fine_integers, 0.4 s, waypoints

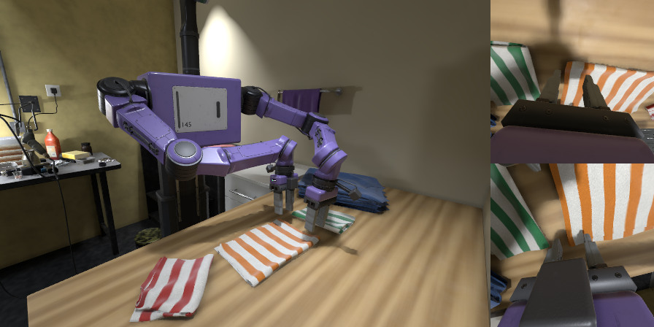R 371 186 878, 13 -6 -99, 3 -100 6, 44. L 499 189 877, -7 -7 -99, 4 -100 7, 44. Base. Camera 865 -340 1230, -78 57 -26, 58 81 1
37065,18639,87757,30727,592,1954,4412,49853,18948,87741,30701,529,-1114,4379,0,0,0

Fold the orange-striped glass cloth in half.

37053,18489,83415,30833,450,1944,4412,49512,18797,83297,30872,387,-1066,4379,1,0,1
